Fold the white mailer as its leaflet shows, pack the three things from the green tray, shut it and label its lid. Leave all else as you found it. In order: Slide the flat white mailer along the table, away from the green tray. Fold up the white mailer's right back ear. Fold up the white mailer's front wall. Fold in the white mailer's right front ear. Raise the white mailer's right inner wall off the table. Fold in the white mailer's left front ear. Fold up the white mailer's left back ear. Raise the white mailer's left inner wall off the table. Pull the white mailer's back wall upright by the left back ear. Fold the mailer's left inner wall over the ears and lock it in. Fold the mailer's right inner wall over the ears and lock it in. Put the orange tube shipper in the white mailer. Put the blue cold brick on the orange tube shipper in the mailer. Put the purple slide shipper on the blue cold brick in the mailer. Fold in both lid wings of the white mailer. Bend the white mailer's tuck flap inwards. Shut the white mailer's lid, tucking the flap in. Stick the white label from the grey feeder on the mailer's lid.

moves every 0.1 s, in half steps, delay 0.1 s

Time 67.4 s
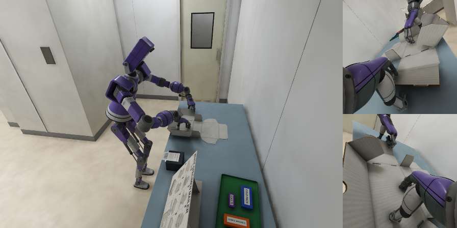C533 R514746567501600501584499554076t516502624i520589626m504596625r487595622e448681497 L539749636506598483467518593031t516485607i516422608m506457574r490460566e465689692

L500508490
L499506488
L499504486
L501496487
L502488491
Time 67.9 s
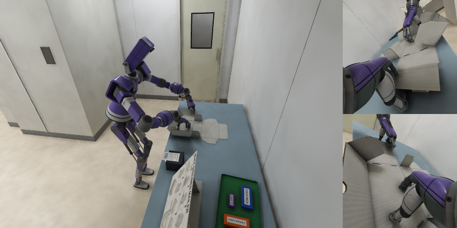C533 R515746567501600501584499554076t516502624i520589626m504596625r487595622e448681497 L538750634506598483467518593031t516485607i516422608m506457574r490460566e465689692

L501482494
L501480494
L502476489
L501474487
L499470486
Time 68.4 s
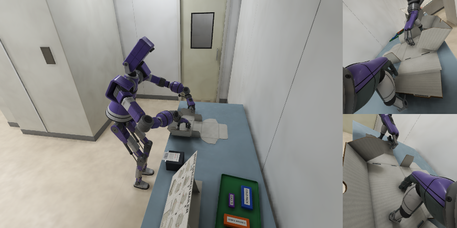C533 R515746567501600501584499554076t516502624i520589626m504596625r487595622e448681497 L538745632506598483467518593031t516485607i516422608m506457574r490460566e465688693

L499470486
L500482490t500499500
hold
hold
hold
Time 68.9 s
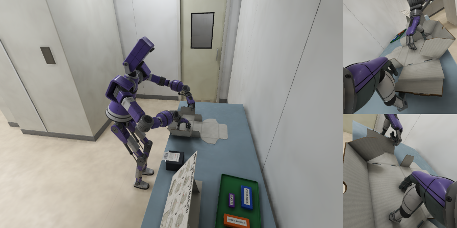C533 R515746567501600501584499554076t516502624i520589626m504596625r487595622e448681497 L537739629506598483467518593030t516484607i516422608m506457574r490460566e465686694

L502486489
L499470478
L498460470
L495460466
L494462462
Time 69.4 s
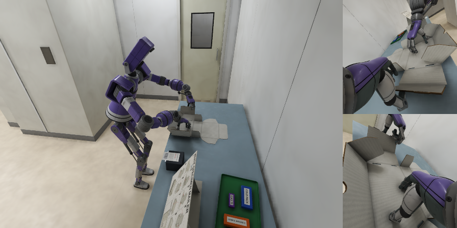C533 R515746567501600501584499554076t516502624i520589626m504596625r487595622e448681497 L537734626506598483467518593030t516484607i516422608m506457574r490460566e466684695

L495466460t500500499
L495468456
L492470455
L492474453e518494488
L493478450
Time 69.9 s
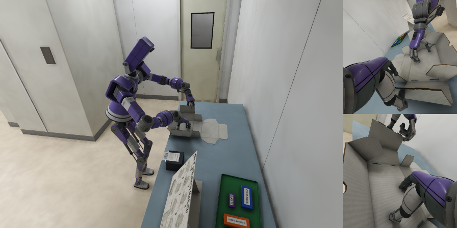C533 R515746567501600501584499554076t516501624i520589626m504596625r487595622e448681497 L534724614506598483467518593030t516484607i516422608m506457574r490460566e470683692

L493482448
L492486444t500501500
L490492445
L490496445
L490502445
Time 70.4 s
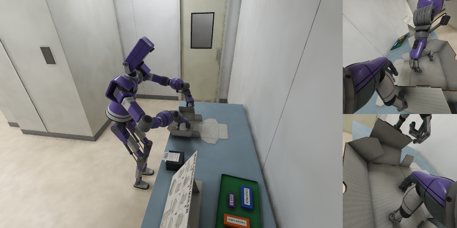C533 R515746567501600501584499554076t516501624i520589626m504596625r487595622e448681497 L531719602506598483467518593030t515485607i516422608m506457574r490460566e474684687

L490506443
L491512441
L492514444
L496502462
L501480484
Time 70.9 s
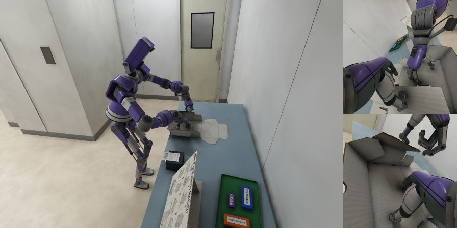C533 R515746567501600501584499554076t516501624i520589626m504596625r487595622e448681497 L528721587506598483467518593031t516485607i516422608m506457574r490460566e478688678

L503458497500500500500
L505448503t501497499i500503500
L510464506t501491499i501508500
L514488509502502498500t500497499i500503499
L525504511503504495500t501490498i502509497m500500498r500500498
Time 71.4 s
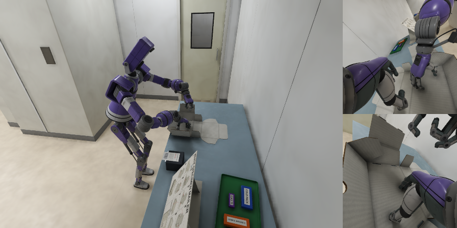C533 R515746567501600501584499554076t516502624i520589626m504596625r487595622e448681497 L528711586506598483467518593025t516481606i516425608m506457574r490460566e480685677

L534510513505506493500t500498500i500504500m500499500r499500500
L545516517506508490500i500503501m500500501r500500501
L553522519508510488500t500501501m500500501r500500501
L564532523511512483500t501497499i501504499
L571544525510514481500t501489496i502512495m500500497r500500497
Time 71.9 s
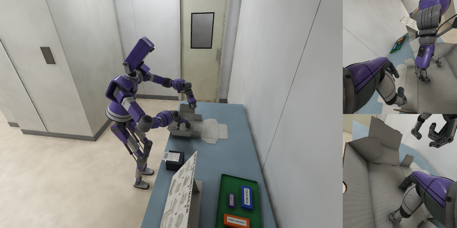C533 R515746567501600501584499554076t516501624i520589626m504596625r487595622e448681497 L537714590513598487474516595018t516476606i517431608m506457574r490460566e482683676

L578558528512516481500t500499500i500502500m500499500r500500499
L580564530512516481500i499495502m500500501r500500501
L553546519507510486500
L522520507r500500501
L504504501
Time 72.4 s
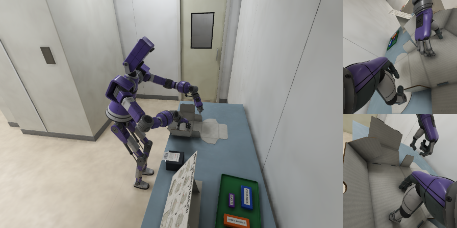C533 R515746567501600501584499554076t516501624i520589626m504596625r487595622e448681497 L555727597527596494488510599015t517474606i517432608m506457574r490460566e485684669

hold
L504506499
L508532498
L512558499
L512564499
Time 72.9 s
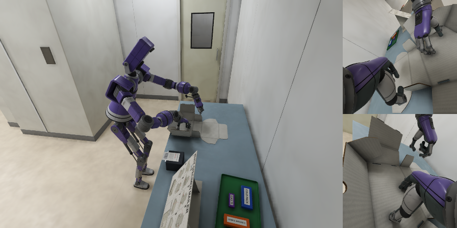C533 R515746567501600501584499554076t516501624i520589626m504596625r487595622e448681497 L556731597527596494488510599015t517474606i517431608m506457574r490460566e484686667

L512556499t500498500i500503500
L510536498t501495500i501505500
L506520499i501505500
Li501505500
Li500505500
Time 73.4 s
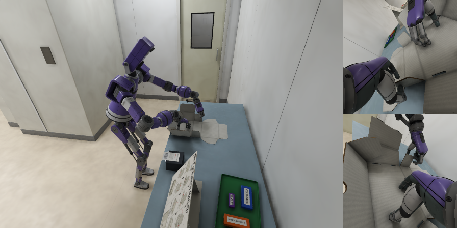C533 R515746567501600501584499554076t516501624i520589626m504596625r487595622e448681497 L558740597527596494488510599009t517470606i518435608m506457574r490460566e484688664

Lt500499500i500505500
Lt500498500i500505500
Li501505500
Lt500502500i501505500
Lt500502500i501505500
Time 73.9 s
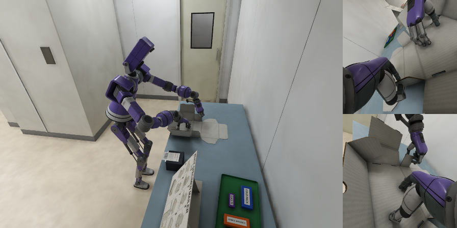C533 R515746567501600501584499554076t516501624i520589626m504596625r487595622e448681497 L558740597527596494488510599003t518468606i519443608m506457574r490460566e484688664

Lt500501500i500503500
Lt500496499i500501498m500500499r500500499
L502502500t501492498i501504497m500500497r500500497
L496496501t500499500i499500500m500500501r501500500
L488490503t500498499i500502500m500501500r500500501
